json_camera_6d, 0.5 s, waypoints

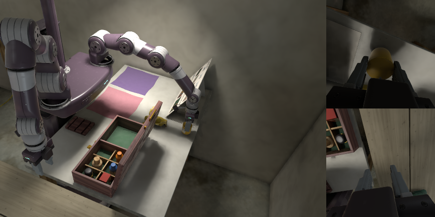R -446 218 924, -11 75 65, -34 59 -73, 42. L 142 100 1430, -10 74 66, -16 64 -75, 54. Base. Camera 1060, 11 -75 -66
{"right": {"position": [-0.446, 0.218, 0.924], "rotation": [0.932, 0.306, -0.194, -0.345, 0.585, -0.734], "gripper": 0.042}, "left": {"position": [0.142, 0.100, 1.430], "rotation": [0.982, 0.177, -0.058, -0.161, 0.643, -0.748], "gripper": 0.054}, "base": [0.000, 0.000, 0.000]}

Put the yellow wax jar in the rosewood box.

{"right": {"position": [-0.446, 0.218, 0.924], "rotation": [0.932, 0.305, -0.194, -0.345, 0.586, -0.733], "gripper": 0.042}, "left": {"position": [0.087, 0.067, 1.397], "rotation": [0.965, 0.233, -0.123, -0.246, 0.626, -0.740], "gripper": 0.047}, "base": [0.000, 0.000, 0.000]}
